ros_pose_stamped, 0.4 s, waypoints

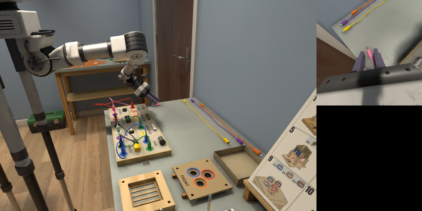R 725 130 829, 66 -44 -61, -55 -83 0, 27. Base. Camera 455 -869 1285, 25 87 -43, 96 -28 -3
pose: {position: {x: 0.7245, y: 0.1301, z: 0.8294}, orientation: {x: 0.860, y: -0.259, z: 0.421, w: 0.129}}
gripper: {position: 0.0271}
base: {forward: 0.0000, left: 0.0000, turn_left: 0.000}

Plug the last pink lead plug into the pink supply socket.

pose: {position: {x: 0.7283, y: 0.1270, z: 0.8119}, orientation: {x: 0.860, y: -0.259, z: 0.421, w: 0.128}}
